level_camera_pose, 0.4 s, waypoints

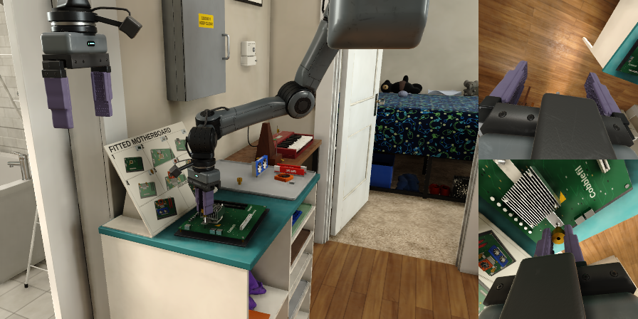R -103 456 1039, 0 100 0, 69 0 -73, 21. L -247 102 605, 0 100 0, 24 0 97, 94. Base. Camera 1321, 0 28 96, 100 0 0
R474614510500600500569500427021 L438526401500600500524500597094 B500500500

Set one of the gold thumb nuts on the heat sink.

R474615510500600500568500427016
